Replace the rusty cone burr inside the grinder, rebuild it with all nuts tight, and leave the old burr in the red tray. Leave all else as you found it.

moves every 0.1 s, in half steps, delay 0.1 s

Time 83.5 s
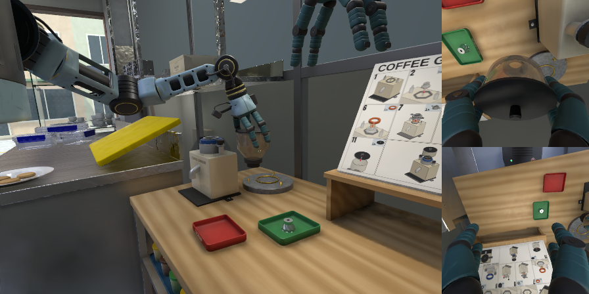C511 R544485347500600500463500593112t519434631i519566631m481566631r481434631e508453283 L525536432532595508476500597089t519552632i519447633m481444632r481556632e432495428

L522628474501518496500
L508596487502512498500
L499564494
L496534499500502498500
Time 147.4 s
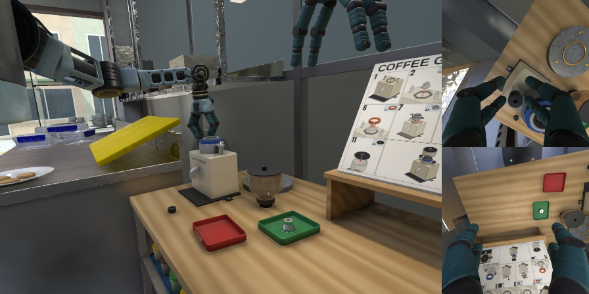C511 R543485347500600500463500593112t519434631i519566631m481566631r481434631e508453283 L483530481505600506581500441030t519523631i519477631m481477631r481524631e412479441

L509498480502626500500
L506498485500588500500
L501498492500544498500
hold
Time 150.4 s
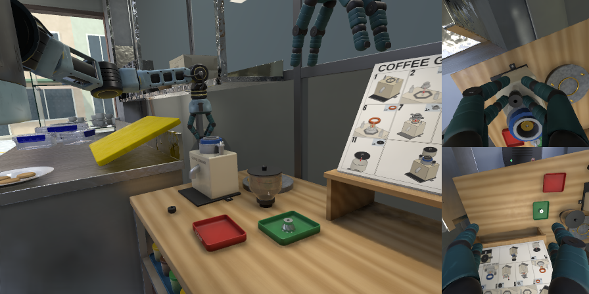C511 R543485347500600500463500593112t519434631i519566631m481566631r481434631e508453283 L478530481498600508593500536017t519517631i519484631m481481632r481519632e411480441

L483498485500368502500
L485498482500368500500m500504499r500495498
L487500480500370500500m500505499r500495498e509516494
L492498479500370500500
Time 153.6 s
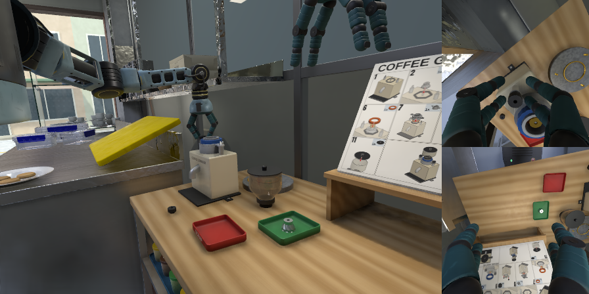C511 R543485347500600500463500593112t519434631i519566631m481566631r481434631e508453283 L481530481502600508595501467032t519524631i519476631m481477631r481524631e412480441

L514498486500634500500
L511498482500634500500
L509498480500628500500
L506498485500590500500
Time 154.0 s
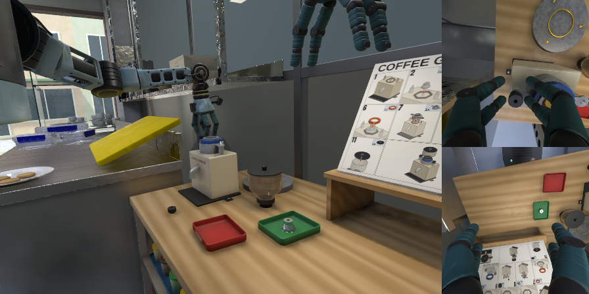C511 R543485347500600500463500593112t519434631i519566631m481566631r481434631e508453283 L484530479507600503534500406032t519524631i519476631m481477631r481523631e412479441

L501498492500546498500
hold
L497498496
hold
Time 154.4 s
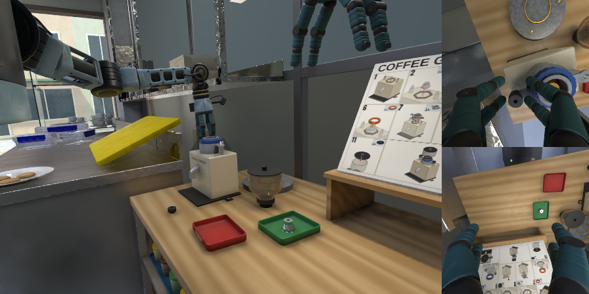C511 R543485347500600500463500593112t519434631i519566631m481566631r481434631e508453283 L484530478509600502523500403031t519524631i519476631m481477631r481523631e411479441

Lt500495500i500505500m500505500r500495500
L500498498500498500500
L500496498500496500500i500505500m500505500r500495500
L498496498500490500500t500499500i500501500m500501500r500499500
L498496498500484500500t500497499i500506498m500506498r500493498
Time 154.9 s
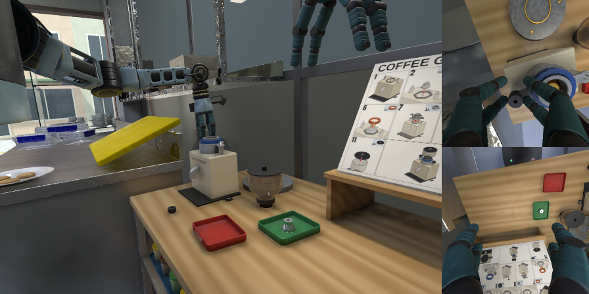C511 R543485347500600500463500593112t519434631i519566631m481566631r481434631e508453283 L485530478508600502524500403022t519519631i519481631m481481631r481520631e412479441

L496498503500466500500t500491497i500514495m500515495r500485495
L495498505500446500500t500486494i500522491m500523490r500477490
L491498508502416500500t500488495i500519492m500523490r500476490
L487496510502390500500i500511495
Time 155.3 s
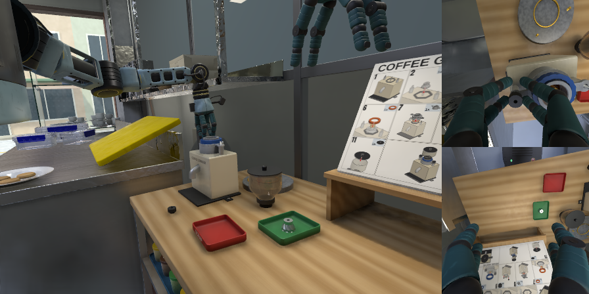C511 R543485347500600500463500593112t519434631i519566631m481566631r481434631e508453283 L484530479508600503546499411000t519509627i519495626m481483631r481518631e411479441

L485496509500374502500t500508505i500487506m500500501r500499501
L481496507500368500500
L480498503500368500500t500507504r500498500
L480498499500368500500t500503501m500502500r500496499
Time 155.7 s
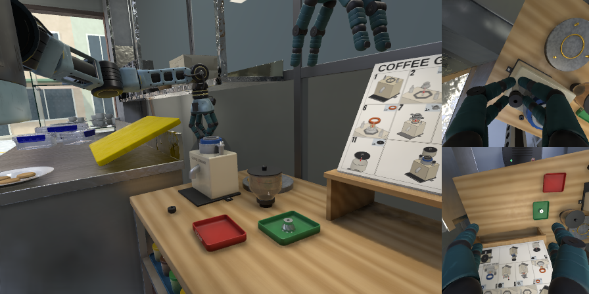C511 R543485347500600500463500593112t519434631i519566631m481566631r481434631e508453283 L481530481502600508597500476013t519516631i519486631m481481632r481519632e411479441

L479500497500368500500m500503500
L479498493500366500500m500504499r500495499
L480498489500366502500
L483498485500366502500
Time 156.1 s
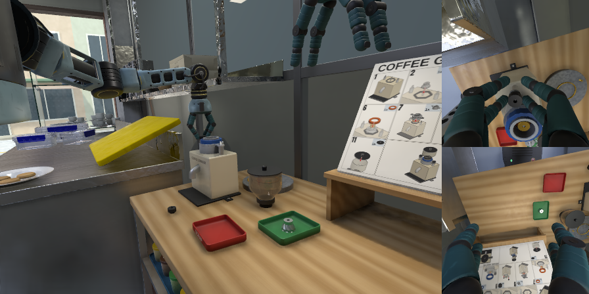C511 R543485347500600500463500593112t519434631i519566631m481566631r481434631e508453283 L478530481496600507584500554017t519516631i519484631m481481632r481519632e412480441

L485500482500368500500m500505498r500494498
L489498480500368500500
L492498479500368500500m500506498
L496498478500366500500r500494498e513516494
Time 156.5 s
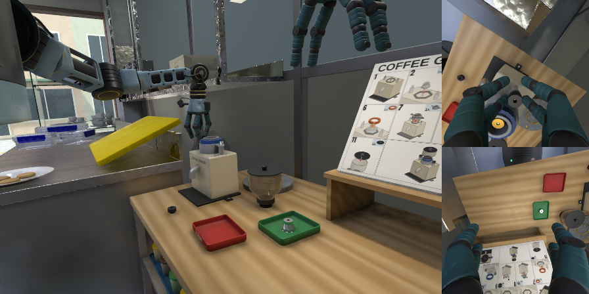C511 R543485347500600500463500593112t519434631i519566631m481566631r481434631e508453283 L476530478492600502520500598017t519516631i519484631m481481632r481518632e412481441

L500498478500366500500m500507498
L504498477500368500500r500494498
L507498479498368500500r500493498
L509498482498374500500m500508498
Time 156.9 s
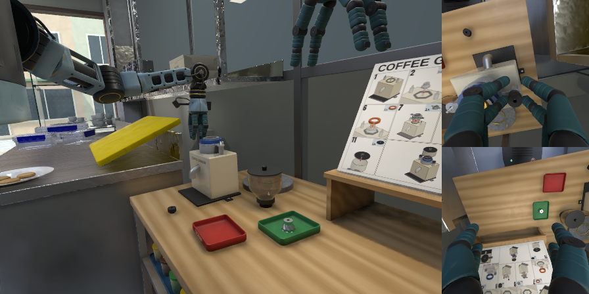C511 R543485347500600500463500593112t519434631i519566631m481566631r481434631e508453283 L476530475493600497452500588017t519516631i519484631m481481632r481518632e413484440

L508498487500412500500m500508497r500493497
L503498491500454500500m500509497r500492497
L499498496
hold
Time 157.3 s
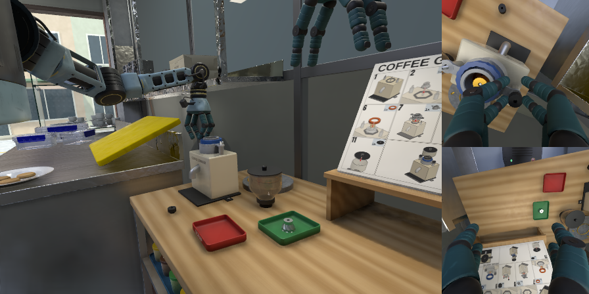C511 R543485347500600500463500593112t519434631i519566631m481566631r481434631e508453283 L478530473495600493416500554017t519516631i519484631m481482631r481518631e413485440

Lm500509497
L498498498500504500500t500506500i500494500m500504498r500497498
L496498499500524500500t500507500i500493500m500502498r500499498
L492498501500550500500m500501498r500500498
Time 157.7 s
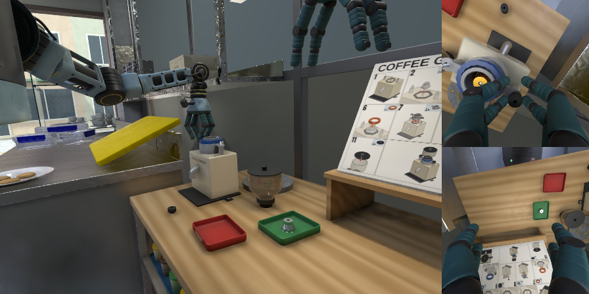C511 R543485347500600500463500593112t519434631i519566631m481566631r481434631e508453283 L477530473495600493417500555021t519519631i519482631m481481631r481519631e413485440

L491498506500584500500i500494500m500500498r500501498
L490498512502612500500i500497500m500499499r500501499
L490498514502628500500i500499500m500499499r500502500
L492496515500634500500m500498500
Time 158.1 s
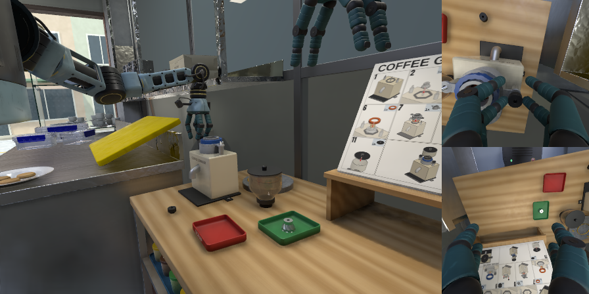C511 R543485347500600500463500593112t519434631i519566631m481566631r481434631e508453283 L476530475492600497465500594031t519523631i519476631m481479630r481520629e413483440

L495496517500636500500r500503501
L501496518500636500500m500498501
L505498515502636500500m500498502
L508498513502636500500r500501501
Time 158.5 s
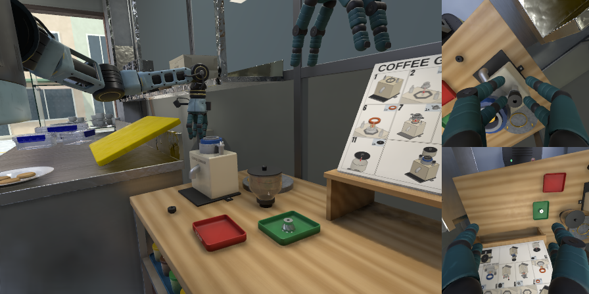C511 R543485347500600500463500593112t519434631i519566631m481566631r481434631e508453283 L476530479492600503545500589031t519523631i519476631m481478630r481523630e412481441

L512498510502636500500m500499501r500501501
L515498508500636500500
L517498505500636500500
L518498501500636500500
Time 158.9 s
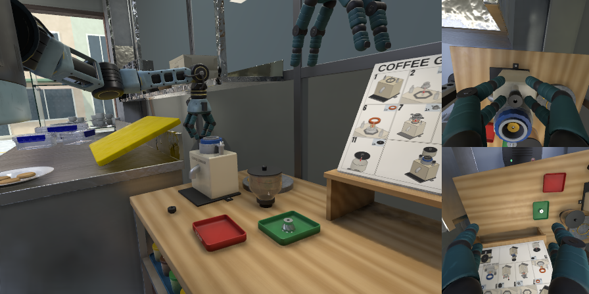C511 R543485347500600500463500593112t519434631i519566631m481566631r481434631e508453283 L479530481497600508596500527031t519523631i519476631m481477631r481524631e412480441

L518496497502636500500
L517498493502634498500
L516498489500634498500
L514498486500636500500
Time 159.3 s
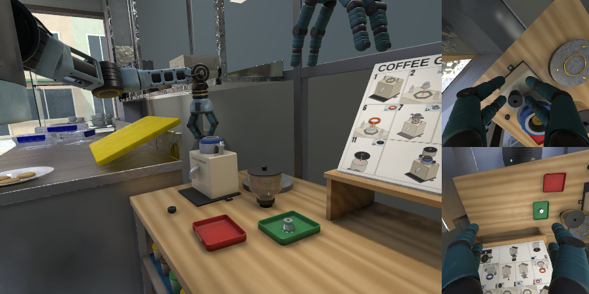C511 R543485347500600500463500593112t519434631i519566631m481566631r481434631e508453283 L482530481504600507586500448031t519523631i519476631m481477631r481524631e412479441

L511498482500636500500
L509498480500628500500
L506498485500590500500
hold
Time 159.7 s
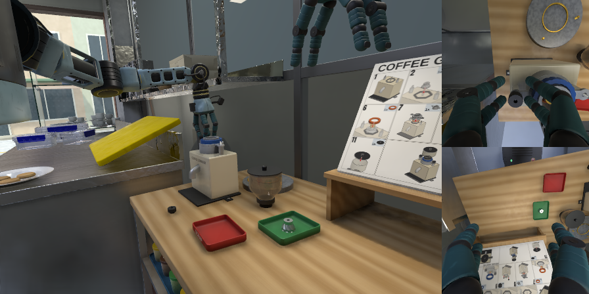C511 R543485347500600500463500593112t519434631i519566631m481566631r481434631e508453283 L484530478508600503527500404031t519523631i519476631m481477631r481523631e412479441

L499496494500514498500
hold
hold
L498498498500498500500t500494500i500505500m500505500r500495500
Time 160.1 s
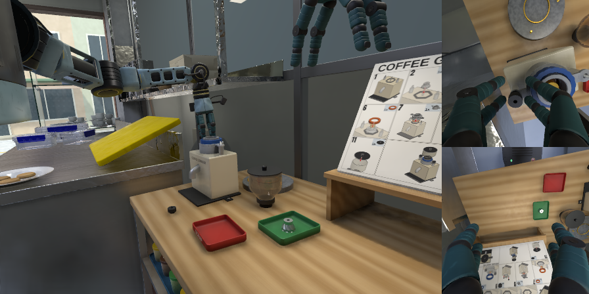C511 R543485347500600500463500593112t519434631i519566631m481566631r481434631e508453283 L485530478508600502521500402031t519523631i519476631m481477631r481523631e411479442

L498498498500496500500
L498498500500490500500i500505500m500506500r500495500
L498498500500484500500t500497499i500505499m500505499r500496499
L496498503500466500500t500492497i500513495m500513495r500487495
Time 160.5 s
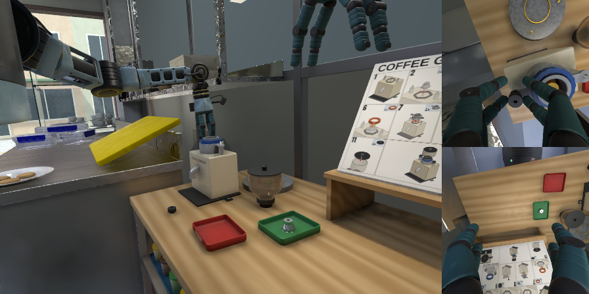C511 R543485347500600500463500593112t519434631i519566631m481566631r481434631e508453283 L485530478508600502525500403021t519518631i519481631m481481631r481520631e412479441

L495498505500446500500t500487494i500520491m500521490r500478490
L491498508500414500500t500487495i500519491m500522490r500477490
L487496510500390500500t500506502i500493503m500500501r500498500
L485496509502374500500t500509504m500500501r500498501
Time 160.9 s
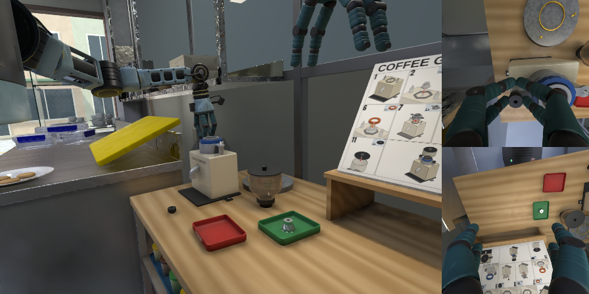C511 R543485347500600500463500593112t519434631i519566631m481566631r481434631e508453283 L484530480507600504558499419000t519508627i519495625m481483630r481518630e412479441

L483496507502368502500r500497501
L480498503500366502500m500502500
L478498502500364500500r500495499
L477500498500364500500m500504499r500495499
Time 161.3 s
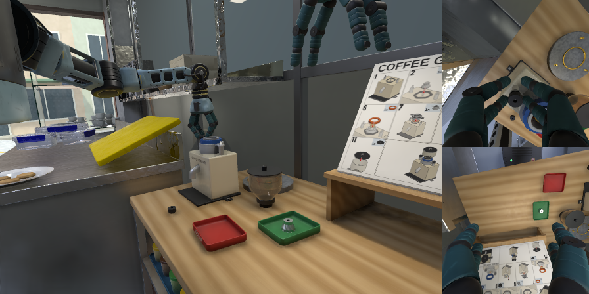C511 R543485347500600500463500593112t519434631i519566631m481566631r481434631e508453283 L481530481501600508599500485016t519516631i519484630m481481632r481519632e412479441

L479500493500366500500
L480500489500366500500r500494498
L483498485500366500500m500505498
L485498482500366502500r500494498
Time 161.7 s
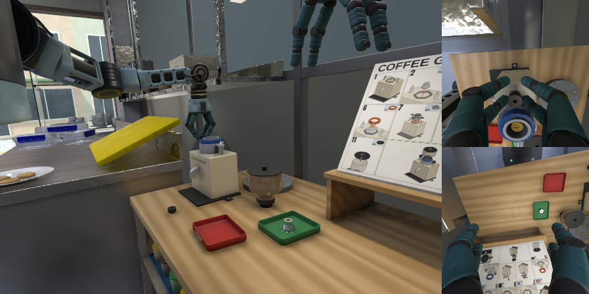C511 R543485347500600500463500593112t519434631i519566631m481566631r481434631e508453283 L477530480495600506572500570017t519516631i519484631m481481632r481518632e412480441

L489498480500366502500m500506498r500494498
L492498479500366502500
L496498476500366500500m500507498r500493498e511516494
L500498478500366500500
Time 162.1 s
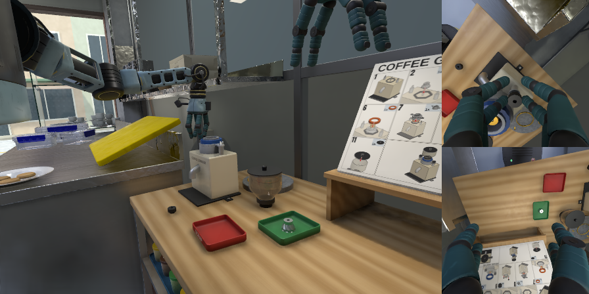C511 R543485347500600500463500593112t519434631i519566631m481566631r481434631e508453283 L475530477492600500499500600017t519516631i519483631m481481632r481518632e412482441

L504498477500366500500m500508498
L509498480500366500500
L511498482500372500500m500509497
L508498489500410500500r500493497
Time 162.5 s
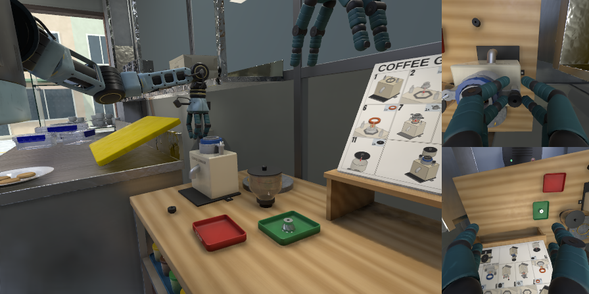C511 R543485347500600500463500593112t519434631i519566631m481566631r481434631e508453283 L477530474494600494427499568017t519516631i519483631m481481632r481518632e413484440

Lm500510497r500492497
L499498496500486498500
hold
Lm500510497r500491497
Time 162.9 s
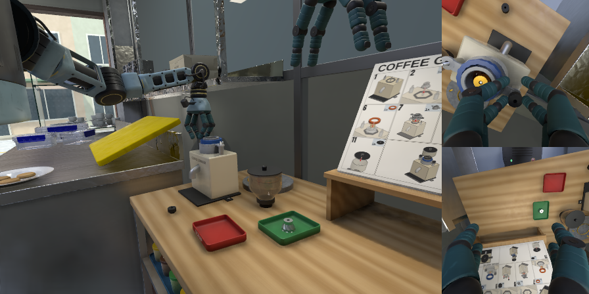C511 R543485347500600500463500593112t519434631i519566631m481566631r481434631e508453283 L478530473496600493415500552017t519516631i519484631m481481631r481518631e413485440

L500498498500500500500
Lm500511497
hold
L498498498500504500500t500507501i500493501m500505498r500497498
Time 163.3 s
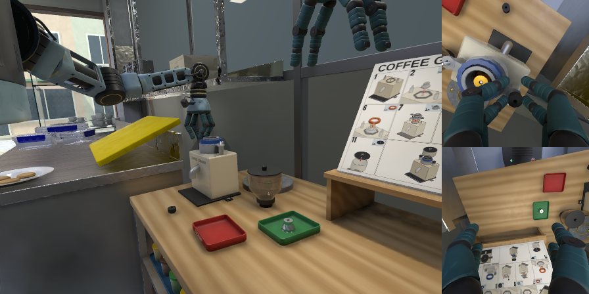C511 R543485347500600500463500593112t519434631i519566631m481566631r481434631e508453283 L478530473496600493415500552017t519516631i519484631m481482631r481518631e413485440

L496498499500524500500t500507500m500503497r500498497
L492498503500550500500i500494500m500502498r500499498
L489498506500584500500i500495500m500502498r500499498
L487498510502612500500m500501499r500500499
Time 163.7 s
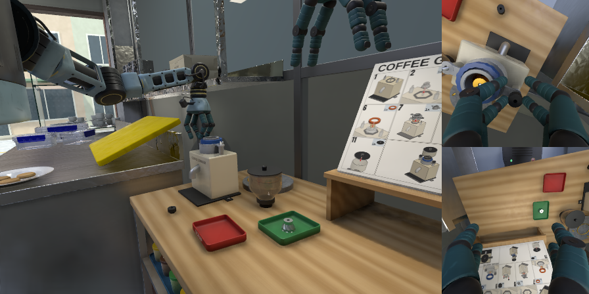C511 R544485347500600500463500593112t519434631i519566631m481566631r481434631e508453283 L477530474494600494431500572030t519523631i519477631m481481630r481519630e413484440

L488498514502628500500i500499500m500500499r500501500
L492496515500636500500m500499499r500502500
L495496517500636500500m500499500r500502501
L501498518500638500500m500499500r500503501
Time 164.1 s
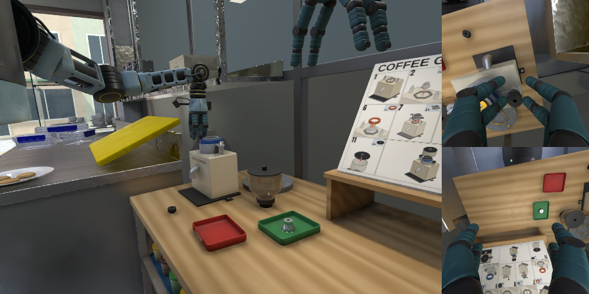C511 R543485347500600500463500593112t519434631i519566631m481566631r481434631e508453283 L476530477492600500503500600031t519523631i519476631m481480630r481521630e413482441

L505498515502638500500m500498501
L509498515502638500500m500497501r500502501
L512498512502638500500
L515498508500636500500
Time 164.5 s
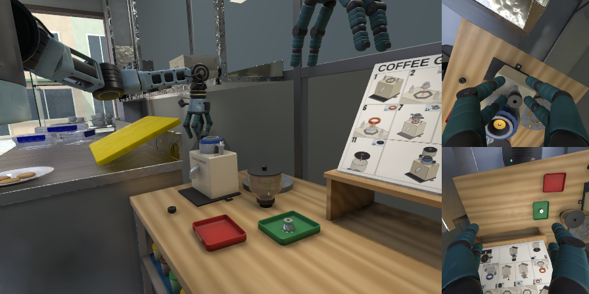C511 R543485347500600500463500593112t519434631i519566631m481566631r481434631e508453283 L477530481495600506577500564031t519523631i519476631m481477631r481523631e412480441

L517498503500636500500
L518496501502638500500
L518496497502638500500
L517498493502638500500
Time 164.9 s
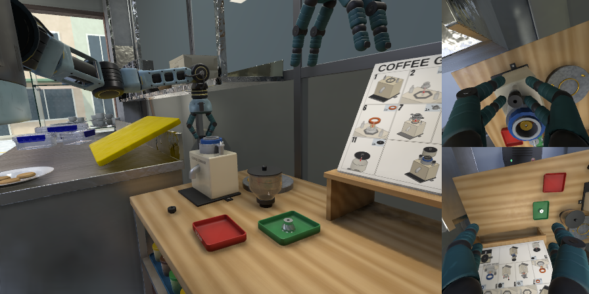C511 R543485347500600500463500593112t519434631i519566631m481566631r481434631e508453283 L480530482500600508600500497031t519523631i519476631m481477631r481523631e412479441

L516498487500636500500
L516498485500636498500
L511498482500638498500
L509498480500630500500
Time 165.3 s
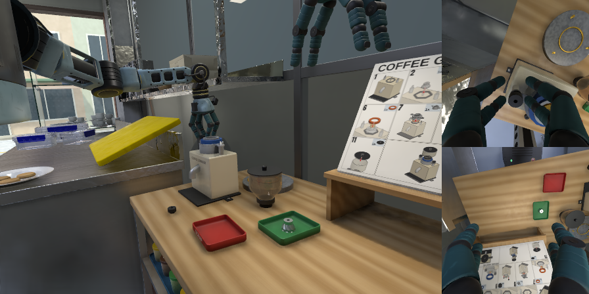C511 R543485347500600500463500593112t519434631i519566631m481566631r481434631e508453283 L484530480506600506565500424031t519523631i519476631m481477631r481523631e412479441

L504498485500592500500
hold
hold
hold
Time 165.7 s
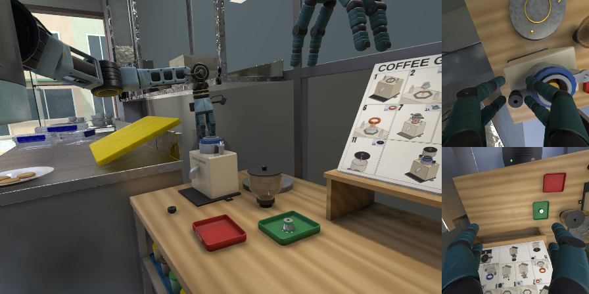C511 R543485347500600500463500593112t519434631i519566631m481566631r481434631e508453283 L485530478508600502520500402031t519523631i519476631m481477631r481523631e412479441

L497496496500500500500
Lt500495500i500505500m500504500r500495500
L499498496500498500500
L500498498500496500500i500505500
L498498498500490500500t500497500i500504500m500504500r500501500
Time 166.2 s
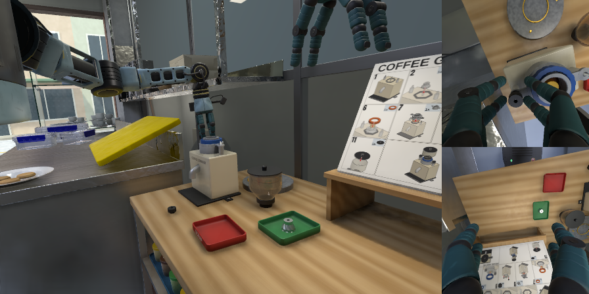C511 R543485347500600500463500593112t519434631i519566631m481566631r481434631e508453283 L485530478508600502521500402022t519519631i519480631m481480631r481520631e412479441

L498498500500484500500t500498499i500503499m500503499r500496499
L496498503500466500500t500494498i500510496m500510497r500488496
L495498505500446500500t500489496i500518493m500518493r500479492
L491498508500414500500t500487494i500520490m500522490r500475489
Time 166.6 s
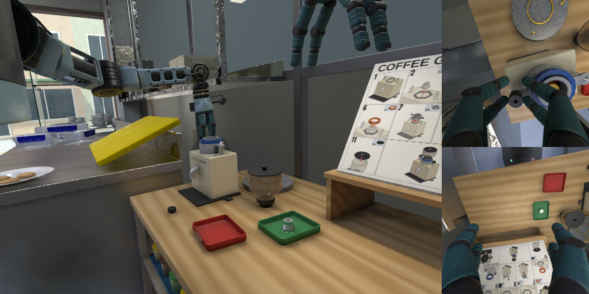C511 R543485347500600500463500593112t519434631i519566631m481566631r481434631e508453283 L484530479508600503538500407008t519513629i519489628m481482630r481519631e412479441

L487498510500388500500t500491496i500514493
L483496509502372500500t500508504i500488506m500501501r500498501
L481496507502366500500i500487506m500501501
L480496503502364500500
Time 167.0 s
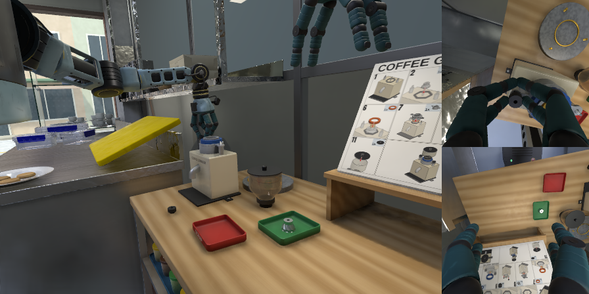C511 R543485347500600500463500593112t519434631i519566631m481566631r481434631e508453283 L482530481505600507584500446002t519511629i519493627m481481631r481519631e411479441

L480498501500364500500m500503500
L479498497500364500500m500503500r500496499
L479498493500364500500m500504500
L480498487500364500500r500496499
